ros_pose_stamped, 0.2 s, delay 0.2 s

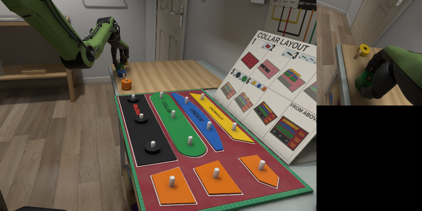R 649 -288 47, 0 0 -100, 93 -36 0, 41, tips 15 19 125, 24 74 125, 6 74 125, -10 40 66. Base. Camera -471 -560 397, 89 5 -45, 8 -100 3
pose: {position: {x: 0.6493, y: -0.2880, z: 0.0467}, orientation: {x: -0.825, y: -0.565, z: -0.001, w: 0.001}}
gripper: {position: 0.0407}
thumb: {thumb_x: 0.0147, thumb_y: 0.0187, thumb_z: 0.1246}
index: {index_x: 0.0242, index_y: 0.0743, index_z: 0.1251}
middle: {middle_x: 0.0064, middle_y: 0.0744, middle_z: 0.1252}
ring: {ring_x: -0.0098, ring_y: 0.0400, ring_z: 0.0655}
base: {forward: 0.0000, left: 0.0000, turn_left: 0.000}

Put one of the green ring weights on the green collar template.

pose: {position: {x: 0.6493, y: -0.2881, z: 0.0467}, orientation: {x: -0.825, y: -0.565, z: -0.001, w: 0.001}}
gripper: {position: 0.0219}
thumb: {thumb_x: 0.0152, thumb_y: 0.0247, thumb_z: 0.1238}
index: {index_x: 0.0237, index_y: 0.0702, index_z: 0.1252}
middle: {middle_x: 0.0064, middle_y: 0.0703, middle_z: 0.1252}
ring: {ring_x: -0.0098, ring_y: 0.0398, ring_z: 0.0658}
base: {forward: -0.0001, left: 0.0000, turn_left: 0.000}
